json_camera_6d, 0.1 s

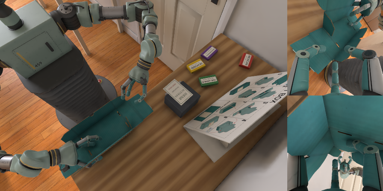R -201 220 759, 78 -6 63, -32 -89 32, 72, tips 0 -46 147, 35 20 145, -39 22 147. L -64 7 815, -41 86 31, -67 -5 -74, 56, tips 0 36 146, 31 -18 146, -31 -18 147. Base. Camera 804, -7 -42 -90
{"right": {"position": [-0.201, 0.220, 0.759], "rotation": [-0.540, 0.451, 0.711, -0.322, -0.891, 0.321], "gripper": 0.072, "thumb": [0.000, -0.046, 0.147], "index": [0.035, 0.020, 0.145], "middle": [-0.039, 0.022, 0.147]}, "left": {"position": [-0.064, 0.007, 0.815], "rotation": [0.622, 0.508, -0.596, -0.670, -0.049, -0.741], "gripper": 0.056, "thumb": [0.000, 0.036, 0.146], "index": [0.031, -0.018, 0.146], "middle": [-0.031, -0.018, 0.147]}, "base": [0.000, 0.000, 0.000]}

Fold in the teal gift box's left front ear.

{"right": {"position": [-0.202, 0.227, 0.775], "rotation": [-0.545, 0.467, 0.696, -0.329, -0.883, 0.335], "gripper": 0.103, "thumb": [0.000, -0.042, 0.147], "index": [0.088, 0.025, 0.135], "middle": [-0.039, 0.023, 0.147]}, "left": {"position": [-0.100, 0.000, 0.829], "rotation": [0.511, 0.501, -0.698, -0.768, -0.098, -0.633], "gripper": 0.057, "thumb": [0.000, 0.036, 0.146], "index": [0.032, -0.018, 0.147], "middle": [-0.031, -0.018, 0.147]}, "base": [0.000, 0.000, 0.000]}
